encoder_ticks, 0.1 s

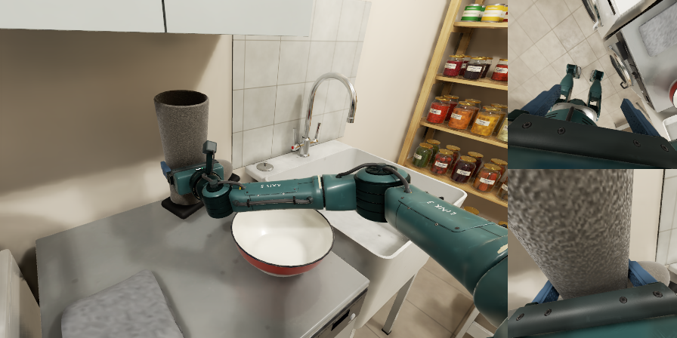R joints 42 75 -53 78 -16 -51 -77, 550 -704 1030, 64 -77 -4, -77 -64 2, 95. L joints 128 8 -81 96 -50 99 -86, 286 -44 1212, 0 0 -100, 0 -100 0, 110. Torso joints 394. Camera 298 -107 1350, 10 -88 -47, -99 -14 4
2529,2900,1440,2933,1868,1471,1168,95,3506,2136,1131,3137,1474,3169,1073,110,394

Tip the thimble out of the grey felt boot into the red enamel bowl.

2503,3000,1442,3010,1821,1481,1189,86,3506,2138,1131,3141,1474,3168,1074,110,394
